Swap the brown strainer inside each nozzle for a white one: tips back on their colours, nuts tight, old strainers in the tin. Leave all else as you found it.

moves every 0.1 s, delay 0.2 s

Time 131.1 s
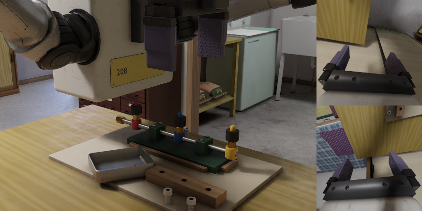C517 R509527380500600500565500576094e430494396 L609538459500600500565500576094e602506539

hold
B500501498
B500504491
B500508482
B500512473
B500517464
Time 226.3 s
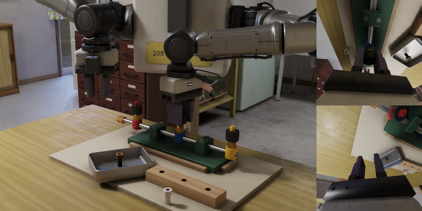C517 R464570493500600500599500487026e401495537 L514584486500600500427500432028e594529474

L500495500
R501500500 L500489500
R507500499500499500500 L500482500
R516500498500498500500 L501478498
R531500495500496500500 L506477488500499500500
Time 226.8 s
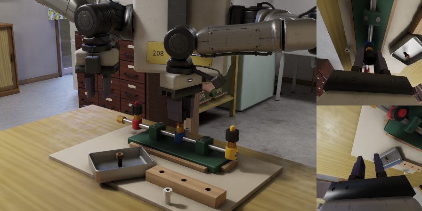C517 R464570493500600500599500487026e401494537 L514581486500600500427500432028e594528474

R544500493500495500500 L512479477500497500500
R552500492500494500500e543497471 L519489464500496500500
R554500493500493500500e545497473 L523500456500496500500e522501506
R555501493500493500500e546500474 L525507452500495500500e520504506
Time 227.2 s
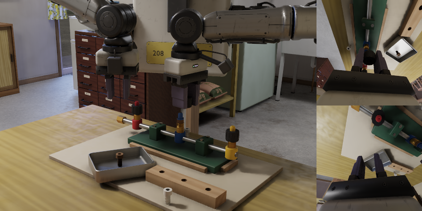C517 R479570491500600500600500493026e410494529 L517571479500600500429500430028e598523476

R554501493500494499500e546502476 L524510452500495500500
R551504493500494499500e543505480 L523516454499496500500
R544506494500494500500 L522522456499496500500
R529510496 L519533463500495500500
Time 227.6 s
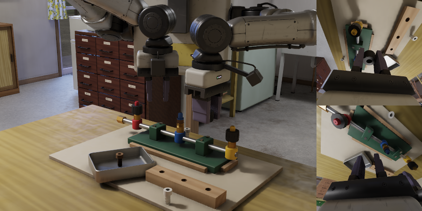C517 R503570488500600500600500503026e430494518 L527574459500600501434500425028e606525478

R514511498500498500500 L515541471499495500500
R503508500 L509547482499496500500
L504546491499497500500
R500500500 L501536497500498500500
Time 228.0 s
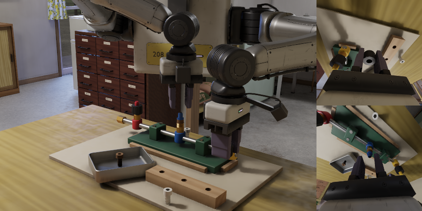C517 R514574486500600501600500508026e442497512 L535589444500600500439500421028e609532478

L500523500
L500511500
hold
hold
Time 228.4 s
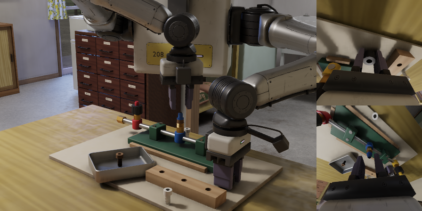C517 R514575486500600500600500508026e443498512 L536603443500600500441500419028e608540478

hold
R500506500 L500500500500500500514
R500512499
R500515500
R500513500
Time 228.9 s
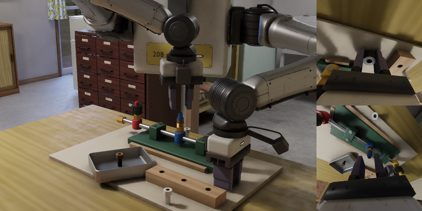C517 R514575486500600500600500508026e443498512 L536603443500600500441500419028e608541478

R500509500
hold
hold
R500499500500500500483
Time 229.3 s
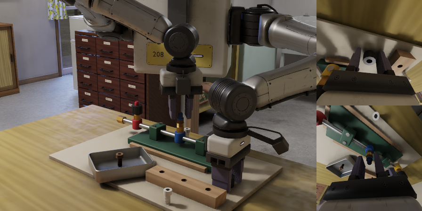C517 R514581486500600500600500508026e443501510 L536603443500600500441500419042e608541478

hold
hold
hold
hold
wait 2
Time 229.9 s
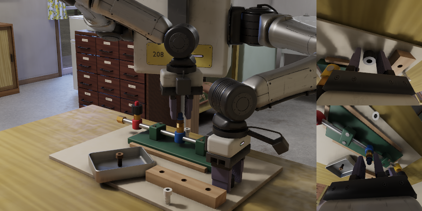C517 R514581486500600500600500508019e443501510 L536603443500600500441500419042e608541478

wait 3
R500495500 L500497500
R498489501 L500492500
R488485504e488487508 L500483500e501488500
R476485508 L500475501500501500488
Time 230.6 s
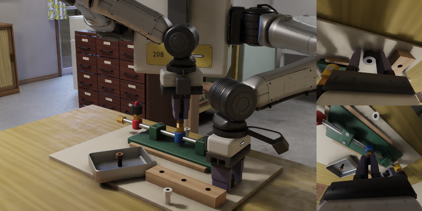C517 R514580486500600500600500508010e443501511 L536603443500600500441500419042e608540478

R464487512 L498464503500508500500
R457491516500500500500 L496457507500515500500
R453492518e456491525 L492455515500518500500
R452493518e456492528 L488460523500518500500
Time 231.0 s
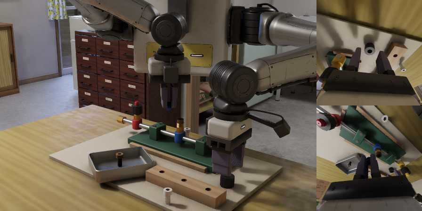C517 R504574490500600500600500508010e434496515 L535592443500600500437500422042e609535478

R452493518e456495530 L483470532500518500500
R452494517e457498532 L480479539500518499500
R452494517e458500534 L478488543500518499500
R453495517e460503536 L477493544501518500500
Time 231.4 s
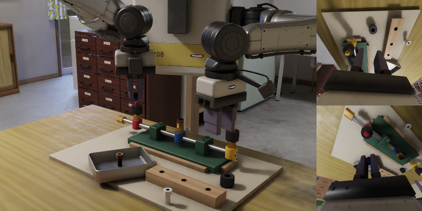C517 R484571497500600500600500508010e414493527 L530575453499600500419499442030e608527479

R455496517e463505537 L477497545501519500500
R460499515e468507535 L478500544501518500500
R472502510e478507524 L479507540500517500500
R484505506e488506512 L482514534500516500500
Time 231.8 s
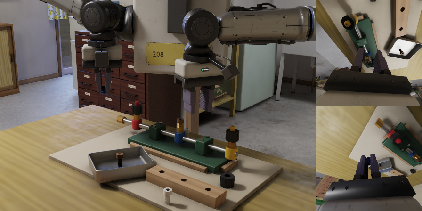C517 R464569505500600500600500508010e397494543 L521571472500600500406500467030e603524477

R493504503 L490517521501511500500
L496516508501505500500
L500509501500502500500
hold
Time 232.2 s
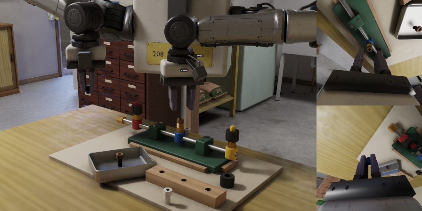C517 R455570508500600500600500508010e390497550 L514576486500600500401500488030e595525475

hold
hold
hold
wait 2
L500506500
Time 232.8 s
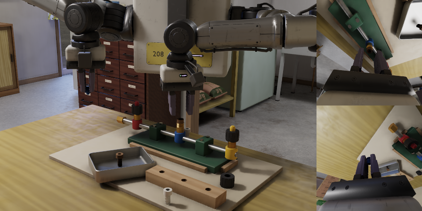C517 R455570508500600500600500508010e390497550 L514578486500600500400500490030e594527475

L499512500
L499514500
L500511500
L500507500
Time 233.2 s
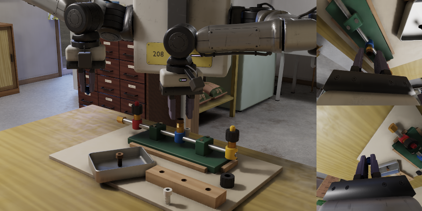C517 R455570508500600500600500508010e390497550 L514581486500600500401500490030e594528474

hold
hold
L500500500500500500484
hold
hold
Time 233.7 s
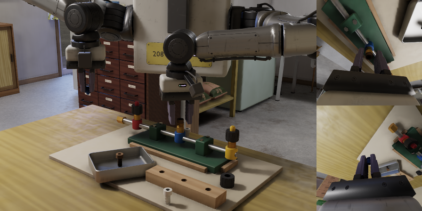C517 R455570508500600500600500508010e390497550 L513584486500600500401500490030e594530474

hold
hold
hold
hold
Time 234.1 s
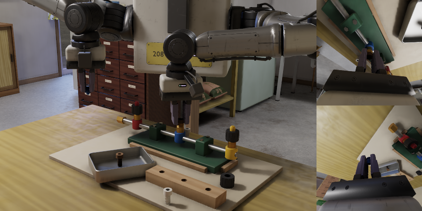C517 R455570508500600500600500508010e390497550 L513584486500600500401500490016e594530474

hold
L500495500
L500490500
L500484499
L499481498
L491483492500502500500
L480490485500504500500
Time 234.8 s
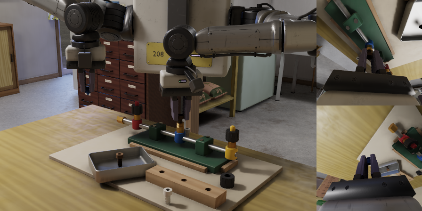C517 R455570508500600500600500508010e390497550 L513580486500600500401500490016e594528474

L469499477500506500500e472498496
L462504471500507500500e464501496
L459507468500507500500e461505497
L459508468500507500500e460506499
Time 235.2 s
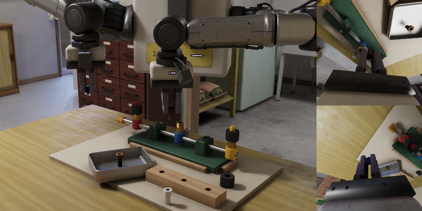C517 R455570508500600500600500508010e390497550 L506576480500600500400500495016e587526474

L459509468500507501500
L459510469499507501500
L462511471499507500500
L467513475499506500500
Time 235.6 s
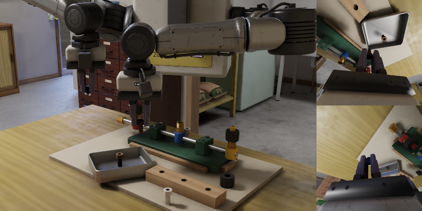C517 R455570508500600500600500508010e390497550 L488579467500600501400500506016e569528473

L479514483499504501500
L490514492
hold
L500503500
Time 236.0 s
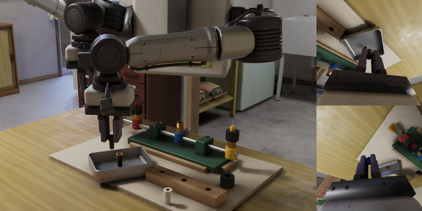C517 R455570508500600500600500508010e390497550 L474584456500600500401500514016e554533475

hold
hold
hold
L501506499
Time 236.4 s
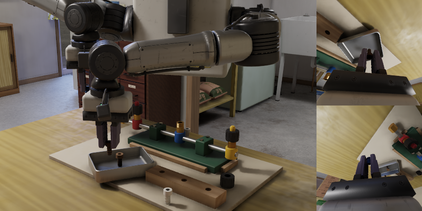C517 R455570508500600500600500508010e390497550 L474586456500600500401500515016e553534475

L502512498
L501520498
L500523499
L500519500
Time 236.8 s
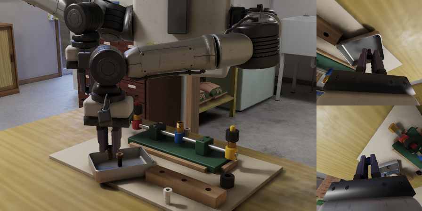C517 R455570508500600500600500508010e390497550 L474590455500600500401500514016e553535475

L500512500500500500510
L500506500
hold
hold
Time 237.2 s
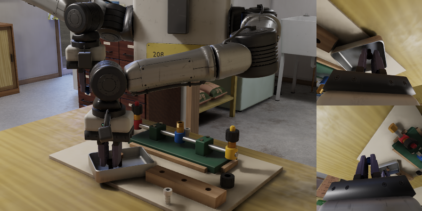C517 R455570508500600500600500508010e390497550 L474597455500600500401500514016e553540476

hold
hold
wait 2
L500493500
L502487498500501500505
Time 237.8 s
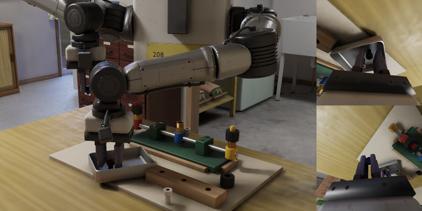C517 R455570508500600500600500508010e390497550 L474597455500600500401500514026e553540476

L510484490
L520486480500501499500
L530488470500501500500
L536491463500502500500
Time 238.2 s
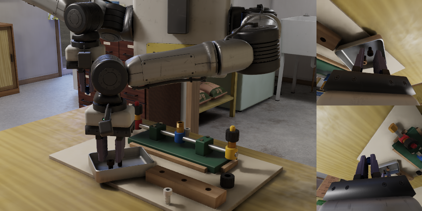C517 R455570508500600500600500508010e390497550 L476593454500600500401500515026e555537475

L539494460500502500500
L539497461500502500500
L537499464500502500500
L532503468500502500500
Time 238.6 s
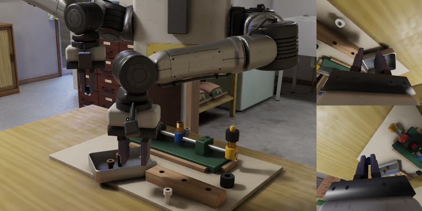C517 R455570508500600500600500508010e390497550 L490589439500600500402500518031e564535473

L521507478
L510510490
R500500500 L503507497
hold
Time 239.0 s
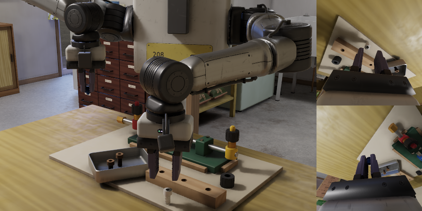C517 R455570508500600500600500508010e390497550 L504590425500600500402500520031e570537473

hold
hold
hold
hold
hold
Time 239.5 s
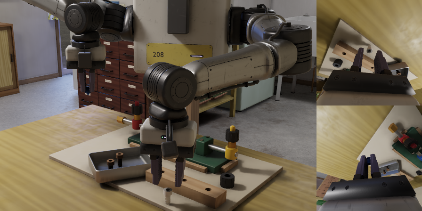C517 R455570508500600500600500508010e390497550 L504591424500600500402500520031e570538473

L499507501
L499513502
L499516502
L500514500
L500508499
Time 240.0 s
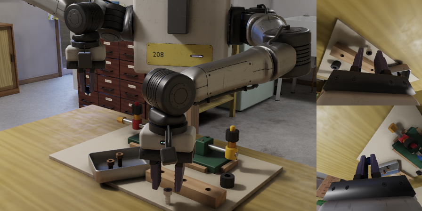C517 R455570508500600500600500508010e390497550 L504595425500600500402500520031e570539473

hold
hold
L500500500500500500483
hold
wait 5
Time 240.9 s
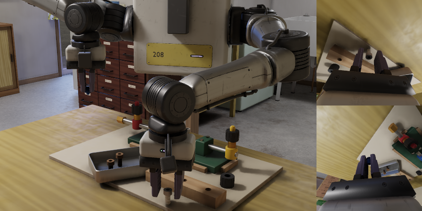C517 R455570508500600500600500508010e390497550 L504598425500600500402500520031e570541473

hold
hold
hold
L500493501
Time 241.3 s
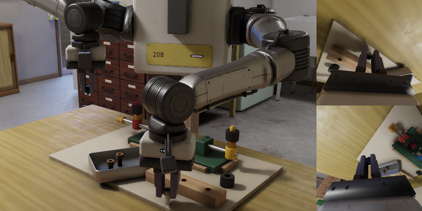C517 R455570508500600500600500508010e390497550 L504598425500600500402500520016e570541473

L501485503
L502477513500499500500
L504473526500498500500
L506475538500497500500
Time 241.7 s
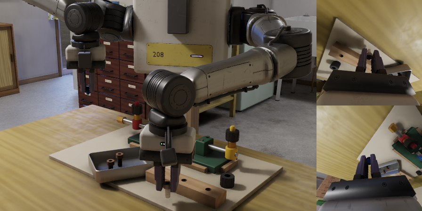C517 R455570508500600500600500508010e390497550 L504594426500600500402500520016e570539473

L507479546500497500500
L507484550501497500500
L507486550501497500500
L508487550501497499500e520487503
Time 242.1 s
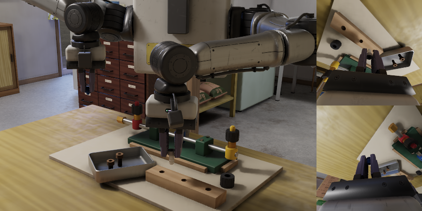C517 R455570508500600500600500508010e390497550 L507583443500600499401500516016e582533473

L508486551501497499500
L507487551501496500500
L507488551501497500500
L507490548501497500500
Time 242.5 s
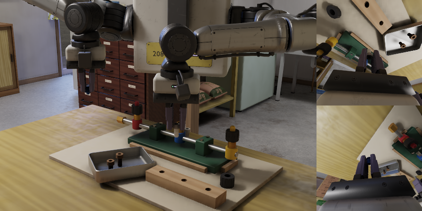C517 R455570508500600500600500508010e390497550 L510578464500600500401500512016e591528474

L506494543501497500500
L504501529
L502505516
L501505506
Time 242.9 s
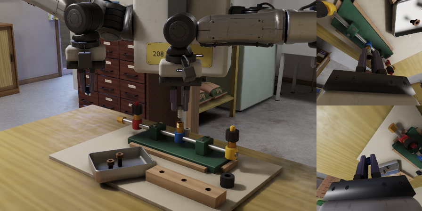C517 R455570508500600500600500508010e390497550 L513574484500600500400500507016e594525475

L500502502
hold
hold
hold
hold
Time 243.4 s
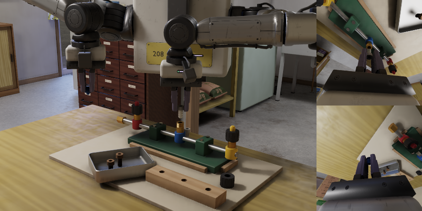C517 R455570508500600500600500508010e390497550 L513576486500600500400500507016e595526475

hold
L500505500
L500511500
L500515500
L500515500
L500513500
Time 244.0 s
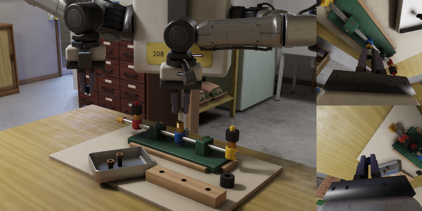C517 R455570508500600500600500508010e390497550 L513578486500600500400500507016e594527475

L500511500e498501500
Le500499500
hold
L500501500
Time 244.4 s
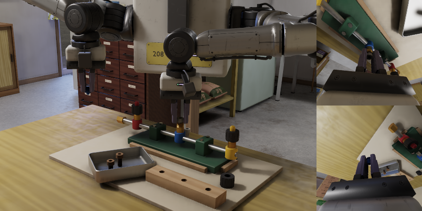C517 R455570508500600500600500508010e390497550 L513584486500600501400500507016e594530474

hold
L500501500499499500510
hold
L500501500500500500500
hold
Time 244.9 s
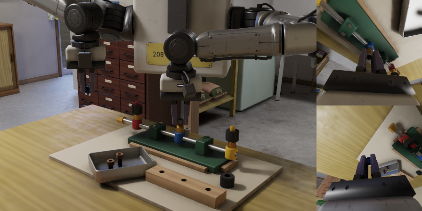C517 R455570508500600500600500508010e390497550 L513584486500600500400500507016e594530474

hold
hold
R501500499 L500498500
R507500497 L500493500
